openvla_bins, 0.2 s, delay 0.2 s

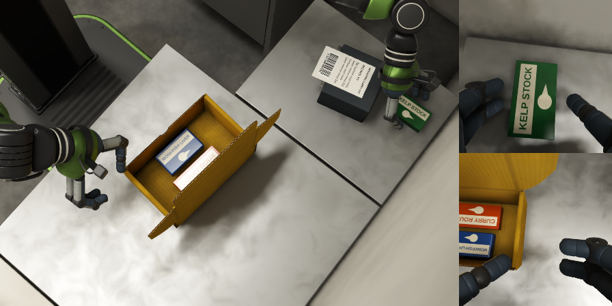R -215 58 1108, 38 52 77, -59 77 -24, 45, tips 0 -32 129, 12 31 130, -12 30 131. L 387 -96 1289, 40 52 75, -61 76 -20, 68, tips 0 43 146, 12 -42 147, -12 -42 147. Base. Camera 2030, 1 -25 -97

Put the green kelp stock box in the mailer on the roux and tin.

128 128 128 128 128 128 93 128 128 128 128 128 128 128 128 128 128 128 128 128 128 130 128 128 124 128 128 131 128 128 131 128 128 128 128
